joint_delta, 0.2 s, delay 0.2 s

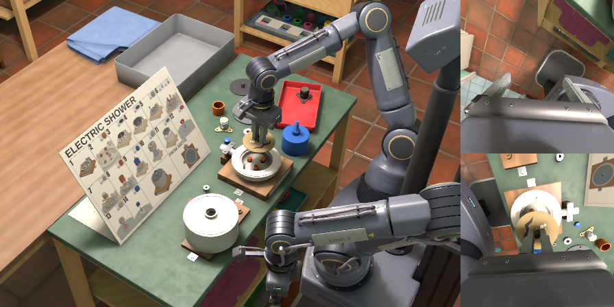R joints -9 33 34 95 -35 75 -30, 414 -22 137, 0 0 -100, 100 -7 0, 12. L joints 17 -37 -20 135 -30 70 -2, 130 371 112, 0 0 -100, 42 -91 0, 110. Torso joints 416. Base. Camera -177 1031 1277, 39 -59 -71, -84 -55 0

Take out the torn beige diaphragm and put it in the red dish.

R600385453533551502535488 B500500500
